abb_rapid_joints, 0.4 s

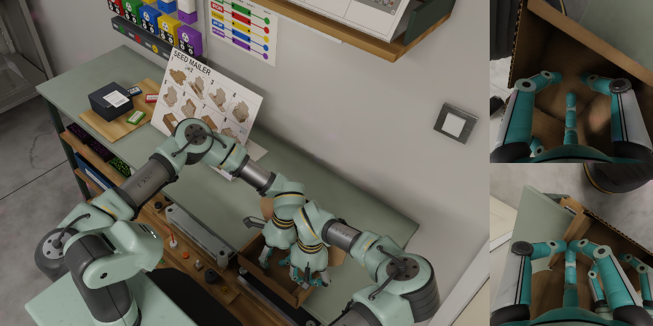R joints 102 17 -117 101 -106 82 145, 470 -74 66, 0 -7 -100, -3 100 -7, 2, tips 0 -16 139, 5 1 144, -5 1 145. L joints 97 11 -122 84 -88 76 101, 477 46 20, -19 0 -98, 50 86 -10, 34, tips 0 25 146, 22 -12 146, -22 -13 147. Torso joints 330. Base. Camera -66 -347 1106, 51 47 -72, 68 -73 0
T_ROB_R: MoveAbsJ [102.3,17.4,-117.3,101.2,-106.5,81.7,144.7], vmax, fine, tool0;
T_ROB_R: g_MoveTo 1.9;
T_ROB_R: Set_thumb [0.0,-16.5,139.5];
T_ROB_R: Set_index [5.2,1.0,144.3];
T_ROB_R: Set_middle [-5.0,1.1,144.7];
T_ROB_L: MoveAbsJ [97.5,11.2,-122.5,84.5,-88.3,76.3,100.6], vmax, fine, tool0;
T_ROB_L: g_MoveTo 34.1;
T_ROB_L: Set_thumb [0.0,24.8,146.2];
T_ROB_L: Set_index [21.6,-12.1,146.4];
T_ROB_L: Set_middle [-21.9,-13.3,146.6];
Set_torso [330.2];
Set_base [0.0,0.0,0.0];

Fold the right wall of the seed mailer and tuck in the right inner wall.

T_ROB_R: MoveAbsJ [102.4,20.4,-116.4,103.0,-106.2,80.4,144.3], vmax, fine, tool0;
T_ROB_R: g_MoveTo 41.1;
T_ROB_R: Set_thumb [0.0,-30.2,146.5];
T_ROB_R: Set_index [26.4,15.0,146.4];
T_ROB_R: Set_middle [-27.6,16.0,146.3];
T_ROB_L: MoveAbsJ [96.6,11.2,-122.8,83.9,-88.2,76.2,100.3], vmax, fine, tool0;
T_ROB_L: g_MoveTo 37.0;
T_ROB_L: Set_thumb [0.0,27.8,147.9];
T_ROB_L: Set_index [22.0,-12.2,146.5];
T_ROB_L: Set_middle [-24.8,-9.6,147.6];
Set_base [0.2,0.0,0.0];
